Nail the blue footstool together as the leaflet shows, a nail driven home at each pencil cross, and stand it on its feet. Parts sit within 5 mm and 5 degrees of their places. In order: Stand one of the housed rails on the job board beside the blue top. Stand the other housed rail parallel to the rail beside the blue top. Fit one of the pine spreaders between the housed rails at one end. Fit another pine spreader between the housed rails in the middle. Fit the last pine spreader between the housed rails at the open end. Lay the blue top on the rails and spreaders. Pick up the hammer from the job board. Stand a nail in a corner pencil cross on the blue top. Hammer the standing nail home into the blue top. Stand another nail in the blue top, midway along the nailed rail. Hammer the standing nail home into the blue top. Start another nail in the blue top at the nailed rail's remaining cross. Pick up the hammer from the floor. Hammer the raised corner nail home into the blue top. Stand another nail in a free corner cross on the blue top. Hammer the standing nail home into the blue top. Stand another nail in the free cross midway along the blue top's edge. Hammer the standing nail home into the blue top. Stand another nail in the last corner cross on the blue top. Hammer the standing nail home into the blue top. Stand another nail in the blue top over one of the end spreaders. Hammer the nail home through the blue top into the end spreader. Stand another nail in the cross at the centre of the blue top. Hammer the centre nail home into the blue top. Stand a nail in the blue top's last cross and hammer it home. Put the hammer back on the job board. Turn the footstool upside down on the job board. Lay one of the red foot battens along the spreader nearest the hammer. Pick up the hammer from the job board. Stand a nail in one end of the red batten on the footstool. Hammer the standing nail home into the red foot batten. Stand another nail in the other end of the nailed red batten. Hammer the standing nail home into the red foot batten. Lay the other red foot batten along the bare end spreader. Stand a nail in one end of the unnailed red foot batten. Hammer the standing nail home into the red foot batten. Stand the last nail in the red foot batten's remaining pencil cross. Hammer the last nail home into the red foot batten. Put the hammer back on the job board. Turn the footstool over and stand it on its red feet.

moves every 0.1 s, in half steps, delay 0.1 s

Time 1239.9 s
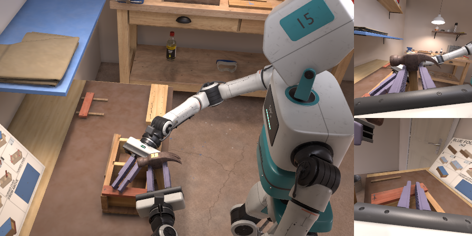C542 R467755443449533421416500554014e551739553 L499723447491501600596473509042e574750368

hold
L500498500500500500460
L500498500500500500460
L500498500500500500460
hold
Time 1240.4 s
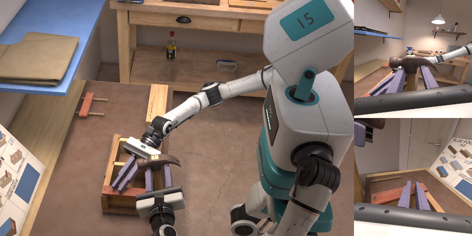C542 R467755443449533421416500554014e551739553 L499723447491501600596473509039e574750368

L500498500502500499461
hold
L499500498501500491500
L500506500504500453500
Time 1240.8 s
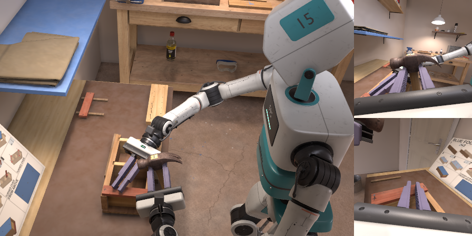C542 R467755443449533421416500554014e551739553 L499723447491500600595470509031e574750368

L500512500507500410500
L500516500511500389500
L499520498510500388500
L500530500510500388500e507478475
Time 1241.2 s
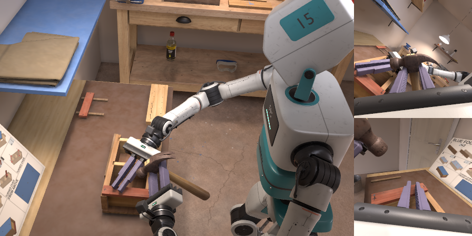C542 R467755443449533421416500554014e551739553 L499727447491500600548412505031e576747363

L500532500511500396500e506480479
L500522500507500435500
hold
hold
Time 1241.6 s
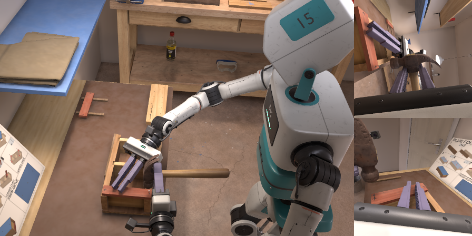C542 R467755443449533421416500554014e551739553 L499732447491500600499400500031e577744361

hold
L498448494528502516500
L496408489553502527500
L496432489540500519500
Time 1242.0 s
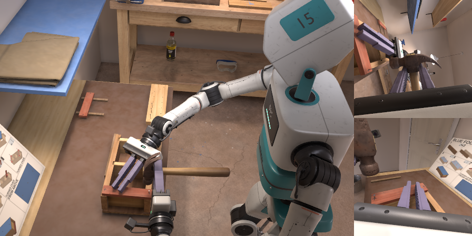C542 R467755443449533421416500554014e551739553 L499722445493480598510402481031e576749366

L497500499509500501500
L491642518471500463500e512494486
L488730527453500437500e511492482
L497548505491500486500e505500496
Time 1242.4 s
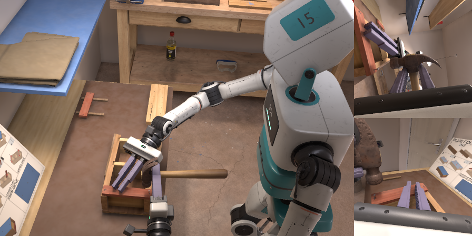C542 R467755443449533421416500554014e551739553 L497741448491489599492401488031e577750366

L507358483525498540500e491500505
L506330479535500544500
L506442492509500514500
L492632515475500466500
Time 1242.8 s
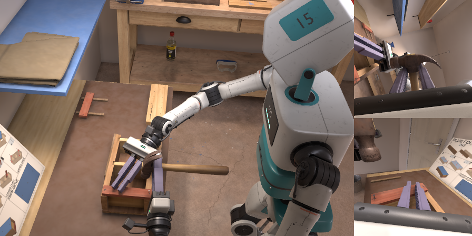C542 R467755443449533421416500554014e551739553 L499721445493477597511403478031e576750367

L485732526455500439500
L497548505494500487500e505500496
L509356482526498542500e494498502
L506330479535500544500
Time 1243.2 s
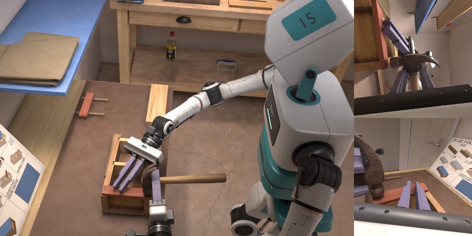C542 R467755443449533421416500554014e551739553 L498729446492481598504402481031e577751367

L506442492511500513500
L492632515476500466500
L485728526455500439500e511494488
L497546503492500488500e504496492
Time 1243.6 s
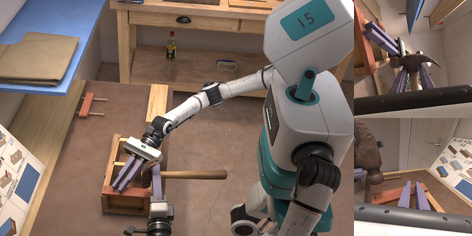C542 R467755443449533421416500554014e551739553 L497741448491490599491401489031e577750366

L509356481526498542500e493502504
L506330479535500544500e487506512
L506442494509500514500e494498502
L492630515475500466500e513498489
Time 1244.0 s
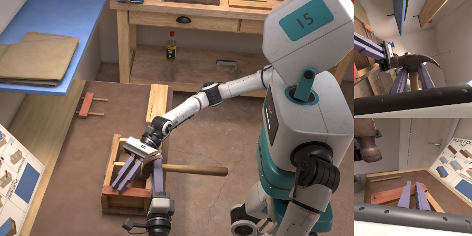C542 R467755443449533421416500554014e551739553 L499721446493477597511403478031e576750367

L486728523455500439500e511494488
L497546503494500487500e506500498
L509356482526498542500e494502506
L506330479535500544500e487506512
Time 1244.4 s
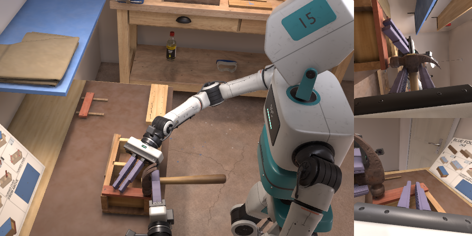C542 R467755443449533421416500554014e551739553 L498729446492481598504402481031e577751367

L506442494509500514500e492498502
L493630517475500466500e513498489
L485728526455500439500e511494488
L497548503494500487500e504500499
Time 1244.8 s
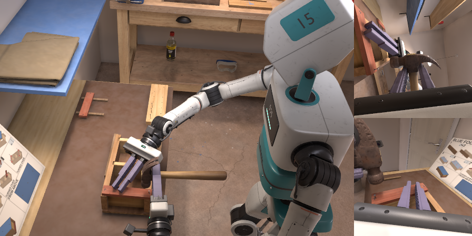C542 R467755443449533421416500554014e551739553 L497741448491490599491401489031e577750366

L509356481526498542500e494502506
L506328479535500544500e489506512
L506440492509500514500e492498502
L492632515475500466500e513498489
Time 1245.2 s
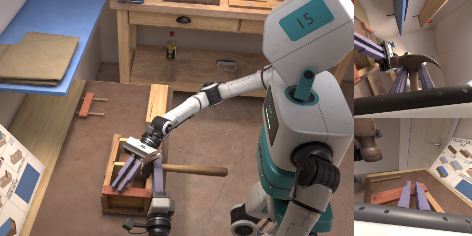C542 R467755443449533421416500554014e551739553 L499721445493477597511403478031e576750367

L485730526455500439500e511496488
L497546503494500487500e506500498
L509356481526498542500e494502508
L506328479535500545500e489506512
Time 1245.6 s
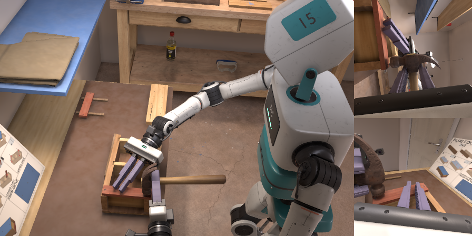C542 R467755443449533421416500554014e551739553 L498729446492481598504402482031e577751367

L506442494511500513500e494498502
L492632515476500464500e513498489
L485728526455500439500e510496491
L497546503493500490500e504502499
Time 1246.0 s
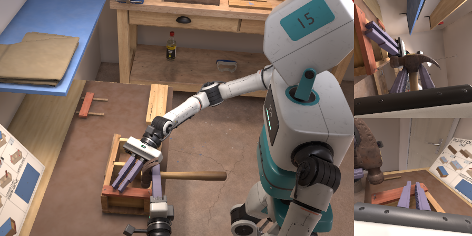C542 R467755443449533421416500554014e551739553 L497741448491490599491401489031e577750366

L509356482526498542500e494502506
L506328479535500544500e489504512
L506442494511500513500e492498502
L492632515476500466500e512498490
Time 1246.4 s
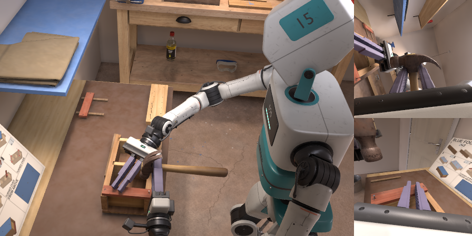C542 R467755443449533421416500554014e551739553 L499721446493477597511403478031e576750367

L484730524455500439500e510496491
L497546503492500488500e504500499
L509364482521498540500e496500501
L508376485508500531500e495480483
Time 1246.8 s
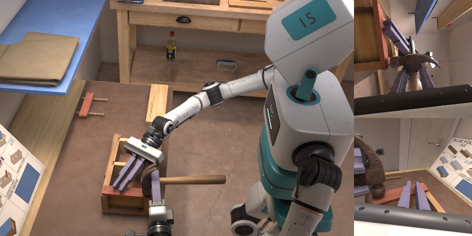C542 R467755443449533421416500554014e551739553 L497730446491483598503402483031e577750366

L511500501468500498500e496454459
L503548503470498484500
hold
L500498500498500501500
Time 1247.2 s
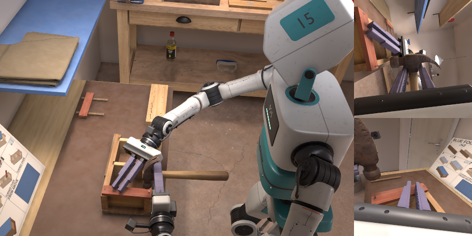C542 R467755443449533421416500554014e551739553 L499732446491500600500400500031e577744360

L500496500
L499490498505502503500
L501450497532502509500
L502414493555502516500e500566565
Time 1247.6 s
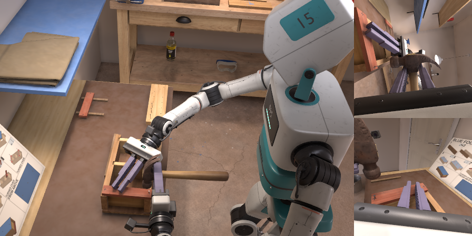C542 R467755443449533421416500554014e551739553 L499727446492490599503401490031e577746363

L500438494543502511500e498554559
L498502501512502498500e501520523
L489644518473500460500
L486732528453500437500
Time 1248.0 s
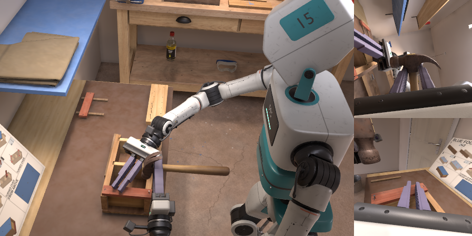C542 R467755443449533421416500554014e551739553 L498732447491481598496402481031e578753369

L497548505492500488500e505498494
L509360482526498542500e489500506
L505332477535500544500
L508444493509502514500
